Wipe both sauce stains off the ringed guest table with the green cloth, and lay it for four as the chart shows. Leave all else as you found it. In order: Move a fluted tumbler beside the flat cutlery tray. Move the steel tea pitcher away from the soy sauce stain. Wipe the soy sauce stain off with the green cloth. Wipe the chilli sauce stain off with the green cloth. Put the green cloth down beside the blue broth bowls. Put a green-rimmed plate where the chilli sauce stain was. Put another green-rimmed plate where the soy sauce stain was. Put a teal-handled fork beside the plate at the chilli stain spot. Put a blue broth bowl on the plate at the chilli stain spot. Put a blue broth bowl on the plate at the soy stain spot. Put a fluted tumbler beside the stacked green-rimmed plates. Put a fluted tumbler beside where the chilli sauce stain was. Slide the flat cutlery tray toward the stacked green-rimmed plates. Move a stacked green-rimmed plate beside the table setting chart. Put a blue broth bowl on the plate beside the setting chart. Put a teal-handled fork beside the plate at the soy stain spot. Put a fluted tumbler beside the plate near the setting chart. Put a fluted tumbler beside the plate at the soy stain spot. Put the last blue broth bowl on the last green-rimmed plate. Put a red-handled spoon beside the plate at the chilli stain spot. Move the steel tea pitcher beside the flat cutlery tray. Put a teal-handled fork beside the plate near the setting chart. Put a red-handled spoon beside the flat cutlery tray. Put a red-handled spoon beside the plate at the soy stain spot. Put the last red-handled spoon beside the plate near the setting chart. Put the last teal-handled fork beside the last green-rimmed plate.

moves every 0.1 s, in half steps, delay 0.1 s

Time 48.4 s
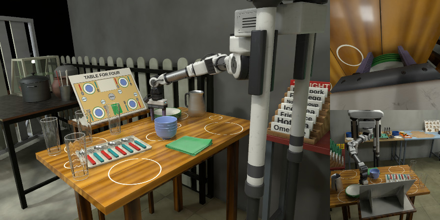C515 R485612617500600500416500554070e560528572

R531500546
R528500540
R523502533
R513502520
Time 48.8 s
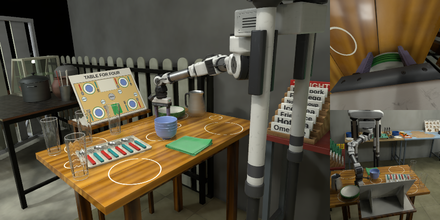C515 R491612626500600500416500554070e560530572

hold
hold
hold
R495478497
R493456493500502500500
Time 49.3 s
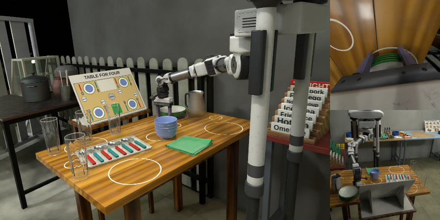C515 R493612628500600500416500554070e559530572

R492436489503512504500
R494434489505526509500
R497448490516554516500
R503470492525580523460
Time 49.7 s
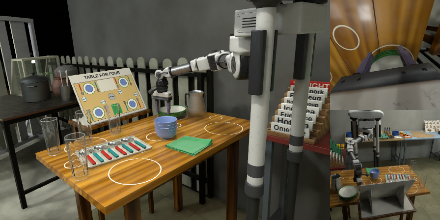C515 R491602626497600502421496561070e564523573

R511488490531592522460e569468500
R517494492533592518460
R521496493536592511500
R525496494537590507460
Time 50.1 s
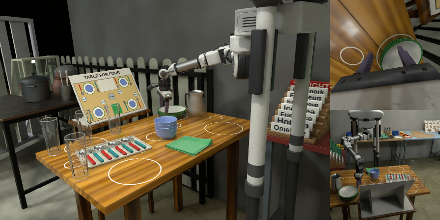C515 R493597625492596526469472591061e577516573

R526498496531576502500
R520504497522558499500
R514506500514534498500
hold
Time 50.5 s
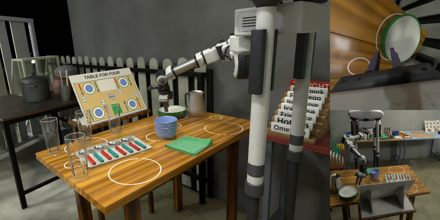C515 R498597624510588547518452586022e573512573

hold
hold
hold
R505512503
R509524509
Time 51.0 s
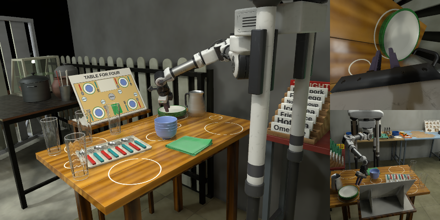C515 R499597624513587548523450584021e572512573

R510532515
R506532517
R504524514
R503514508
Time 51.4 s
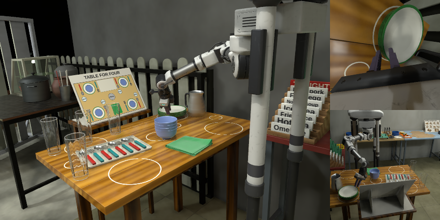C515 R500603626513587548522450584021e572515573

R501506504
hold
R500500500
R500500500500502500478
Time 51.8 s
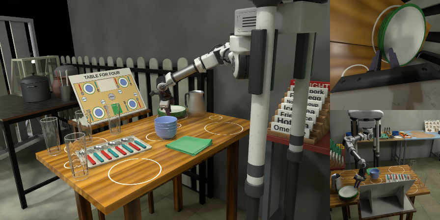C515 R500605627513587548522450584021e571517573

hold
R500500500500500500500
hold
hold
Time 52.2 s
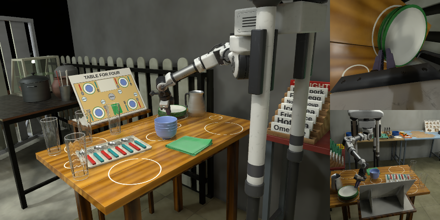C515 R500605627513586549523450583008e571517573

hold
hold
hold
R500486500508500499500
R500468502518500496500
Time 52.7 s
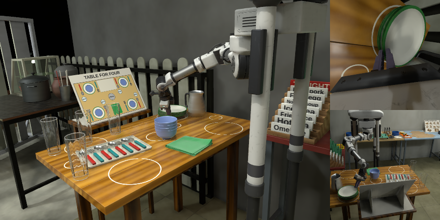C515 R501604628514585551522447582007e571516573

R501448504529500494500
R501432506535502491500
R501414504531500492500
R498396500523500493500
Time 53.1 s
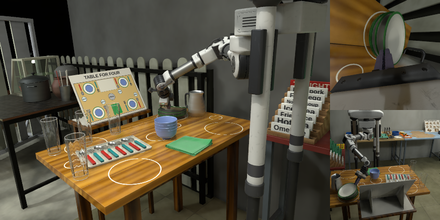C515 R501593628518573566519431570003e569510573

R498378488
R494368473
R493376450e526446484
R492394428502502500500e523474491
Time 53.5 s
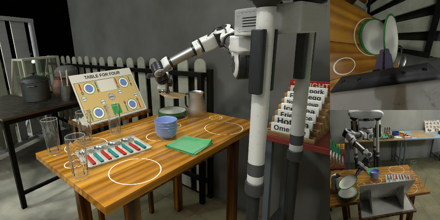C515 R500569625519567571518426565002e571496570

R507428408502514500500e511486494
R526456397502528500500e497484494
R565484402500544498500
R601498413500556498500
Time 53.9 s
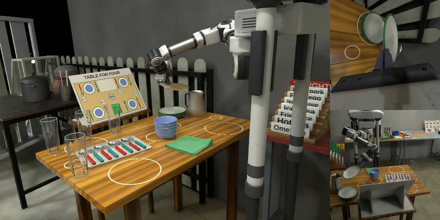C515 R503555606528567569526425561002e574491568

R629512427500566498500e536494497
R638524436502572498500e535484493
R639542442502578498500e535490493
R630560445500578498500e534504497
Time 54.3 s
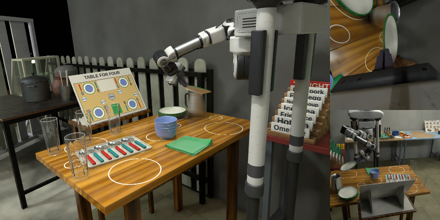C515 R528558592556566550550425543002e580489567

R606588451500576498500e517520506
R581610458499572496500e500540514
R552628468499564496500e476552519
R531632477500554498500
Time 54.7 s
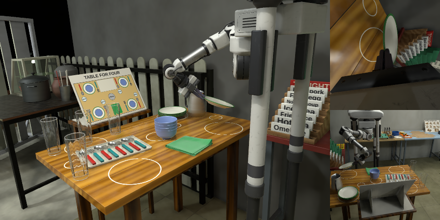C515 R548577583575565516563424513002e584492568

R514614488500534498500
R505594493500516498500
R500574498
R500562498500500498500
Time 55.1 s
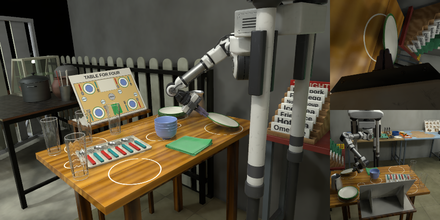C515 R551599580577564499564423500002e579507572

R500552500499500496500
R500548500
R500534500
R500520500502500502512
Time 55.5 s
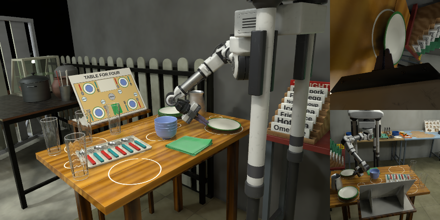C515 R551609580579561499561421500004e575515573

hold
hold
hold
hold
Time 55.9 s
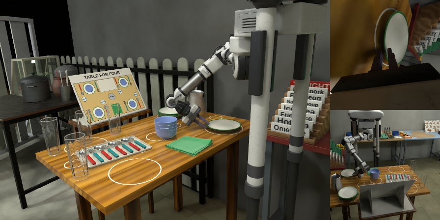C515 R551611580579561499561421500015e574517573

hold
hold
R484488500
R466474503498502502500
R450466515500512516500
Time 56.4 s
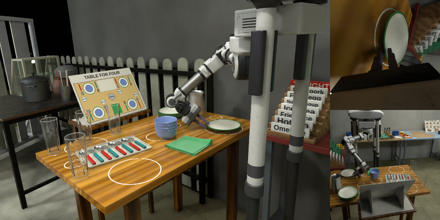C515 R550610580579562499562421499015e574516573

R448466530503524534506
R448470548508538553500
R452474561513548565500
R455480567520552568500
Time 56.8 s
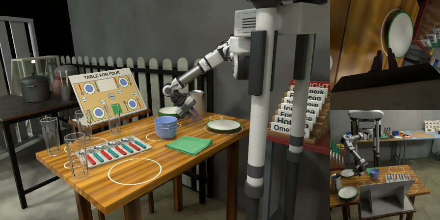C515 R540603586563577490576436488015e578512573

R455482569526552567500
R455484571531550564500e600510476
R458484575537550563500
R459486581543552559500
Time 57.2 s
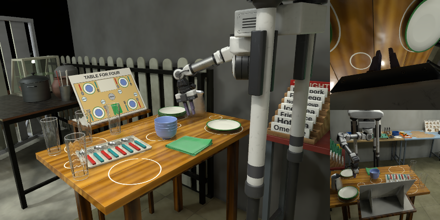C515 R531599599518598491585480451021e597511569

R460490586548552554500
R460498586549548548500
R465504582546542540500
R473512564536532527500
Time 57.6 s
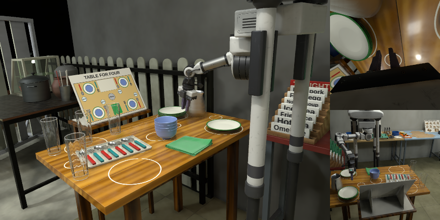C515 R522597616483596522561528426021e610514565

R482518541525520517500
R489514520514510510500
hold
hold
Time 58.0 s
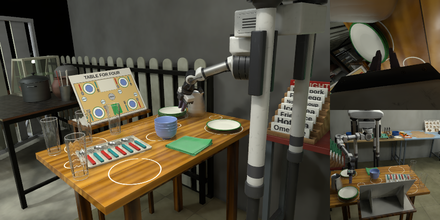C515 R518599626475587542543549425021e611519565

hold
hold
R495512509
R490524516
R489534520
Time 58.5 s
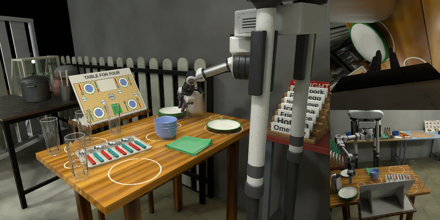C515 R518600627475587543543550425021e611520565

R490534518
R492524513
R495514507
R499506504
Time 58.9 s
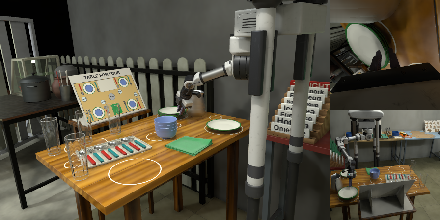C515 R516606630475587543543550425021e607525566

hold
hold
R500500500500500498478
hold
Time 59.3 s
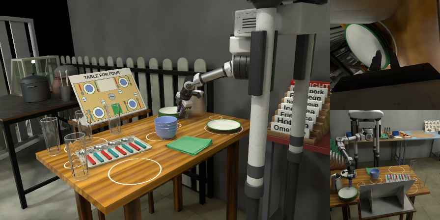C515 R516607631475587543543550425021e607526566

hold
hold
hold
hold
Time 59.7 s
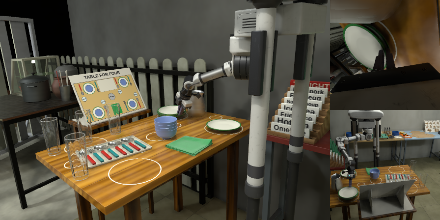C515 R516607631475587543543550425007e606525567

R500502498500500500500
hold
hold
R500502500
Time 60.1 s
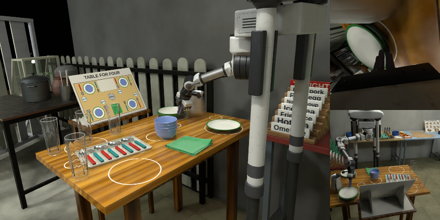C515 R516607630475586543543550425006e607525566

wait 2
R498488502507500503500
R498470502517500508500
R499450504526500514500
R498438502531498518500e553526472
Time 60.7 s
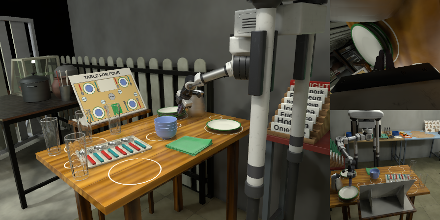C515 R515603631472582550541558429005e609525566

R495430495529496518500e554538468
R491430479522492515500e548548467
R480436442513482508500e542532470
R471442407507470503500e541500474
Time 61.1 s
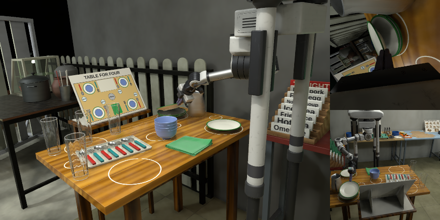C515 R514589628461568562536573442002e619532560

R463446380502460502500e537470479
R463454370502456502500e534454481
R460460362500450502500e526448484
R460466358500446500500e522446487
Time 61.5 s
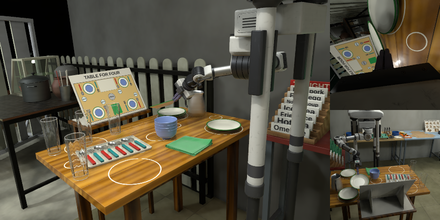C515 R507579604444566550549575456002e626528555

R459472356500444500500e511442490
R459478354500442502500e501436496
R461488354500440502500e490432503
R461494354500438502500e473432510
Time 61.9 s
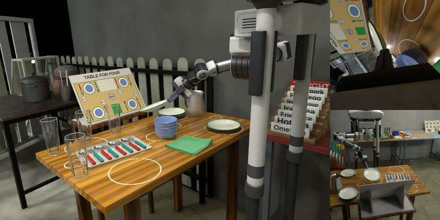C515 R498574571428566522563575481002e628514553

R463502352500438500500e458432520
R465516349498440500500e441440528
R465520351498440502500e424444535
R467528355498440502500e411456541
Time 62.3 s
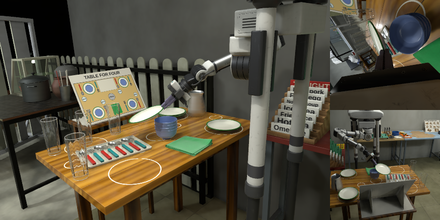C515 R492575545425565494565576505002e622504557

R470534357500444500500e393474543
R470538359500446500500e385492546
R472544359498448500500e383528545
R473548364498452502500e385552541
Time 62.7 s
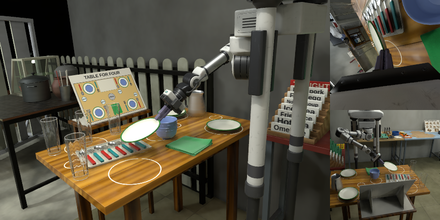C515 R486582516432565466558576530002e602499565

R476552374498460502500e394576533
R478556390500466500500e402586524
R485560425498478500500e431584512
R493562463498488502500
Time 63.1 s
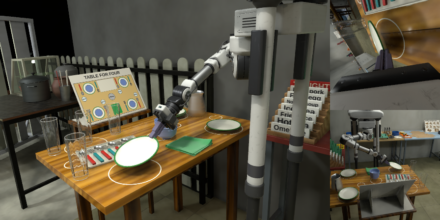C515 R481593492444565448547576544002e580513573

R499560490496496503500
R500554498498498502500
R500550500498500502500
R500546502
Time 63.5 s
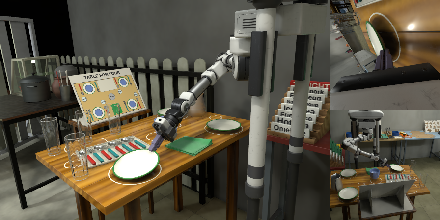C515 R481604489445562445544578544002e576526573

R500532502500500500500
R500518502500500500513e496508499
R500508500e498502500
Re500502500
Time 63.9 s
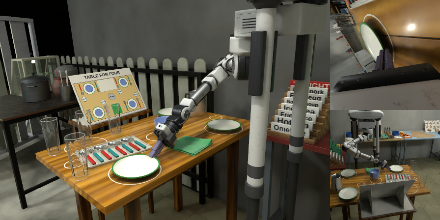C515 R481610489444561444543579543003e576532573

hold
hold
hold
R512488512
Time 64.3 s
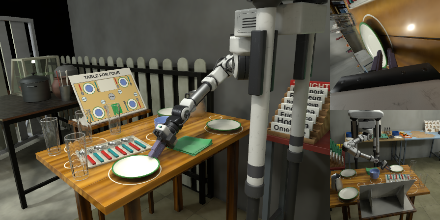C515 R481610489444562444544579543016e576532573

R524474525502500500500
R539460545515506492500e537424503
R545452558528510482506e552418497
R537450578542516472500e529406492
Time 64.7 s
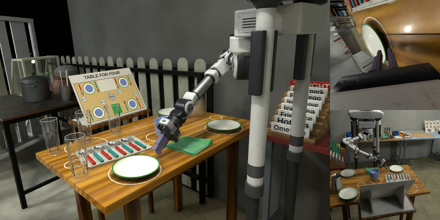C515 R486605496445567450548574547016e579522573

R523454590553518462500e478386489
R493468594557520460500e419388485
R462482590557522458500e377422485
R433496586557522458500e344462482
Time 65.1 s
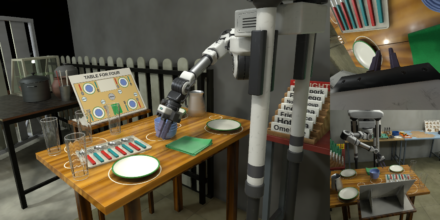C515 R489597514461591485569540560022e578501571

R416504579553520458500e328482470
R405508568538514470500
R405514558522508483500
R427524543
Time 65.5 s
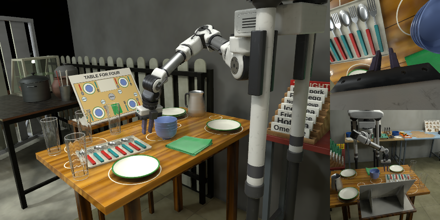C515 R472597529484597517581503558022e548496566

R455532527
R480524513
R492510503
hold
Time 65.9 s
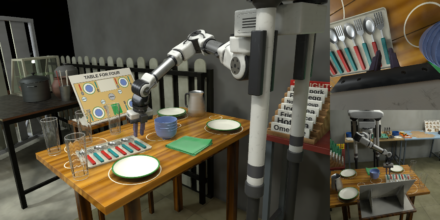C515 R464602534486597520582500558022e539501564

hold
R500500500
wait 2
R496518503
R491534507500502500500
R491546509
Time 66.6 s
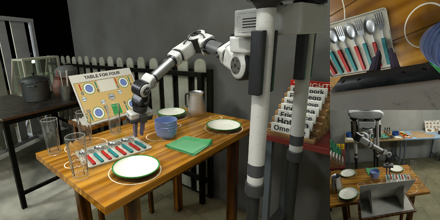C515 R464603534486597520582500558022e539502564

R491544509
R497534507
R497518505
hold
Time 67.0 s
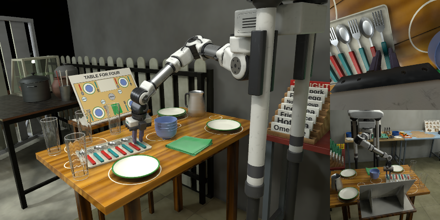C515 R462612536486597520582500557022e536508565

R500502498
R500502498500500500478
R500500500
hold
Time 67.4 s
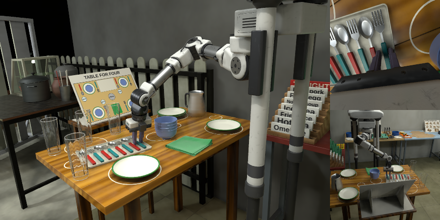C515 R462613536486597520582500557022e536508565

hold
hold
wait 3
R500482500
R504460499
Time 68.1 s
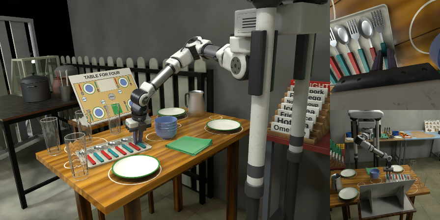C515 R462612536486597520582500557013e536508565

R519434503498496498500
R540418509493494495500
R564408513489490491500
R583404517486488488500e610456519
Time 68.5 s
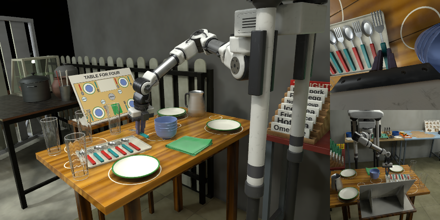C515 R467598537487598517581500559013e543500566

R598408521484486486500e628472518
R607418525484486486500e636500517
R615432530486486486500e638502507
R622446533486488488500e636494493
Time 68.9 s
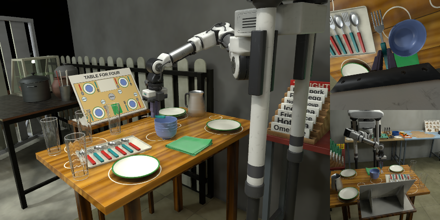C515 R487581541494600506575500567013e567494569

R628466536491492491500e638486478
R631486538495496495500e639492468
R630510536497498496500
R628530532
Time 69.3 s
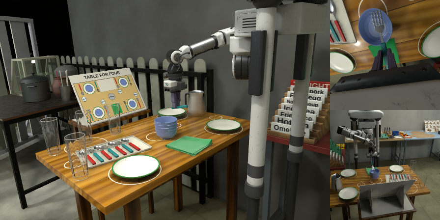C515 R512575548499600500571501570013e595492565

R625550525
R620562519
R613574514
R604582509
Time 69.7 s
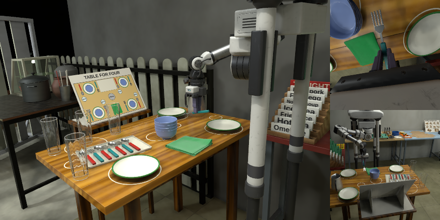C515 R537585553499600499571501570013e620496555

R588586506
R567584505
R539576503
R514566500
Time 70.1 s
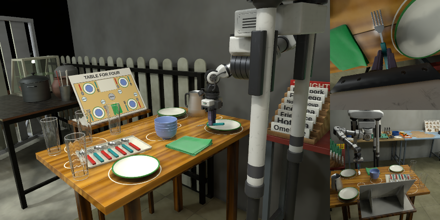C515 R553602554499600499571501570013e634503546

R502554500
R500544500
R500532500500500498500
R500520500500500498510
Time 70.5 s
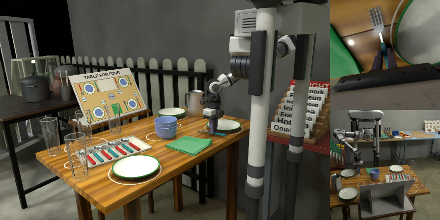C515 R554613554499600500571501570013e635510548

R500510500500500498509
hold
hold
hold
